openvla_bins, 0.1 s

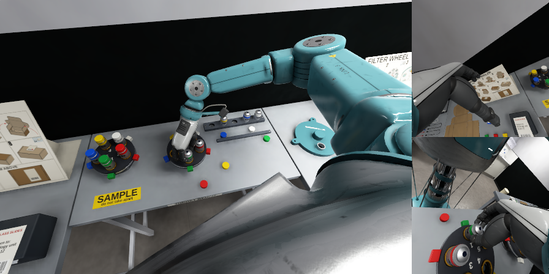R -63 56 544, 1 58 81, -55 68 -48, 24, tips 14 25 124, 24 64 125, 6 64 125. L -510 -36 103, 0 59 81, 52 69 -51, 96, tips 15 12 123, 21 -106 124, 4 -106 125. Base. Head -31 54. Camera 590, 0 -59 -81

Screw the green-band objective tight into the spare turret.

128 128 128 128 144 150 24 128 128 128 128 128 128 128 128 128 128 128 128 128 128 128 255 128 128 128 128 128 128 128 128 128 128 128 128 128 128
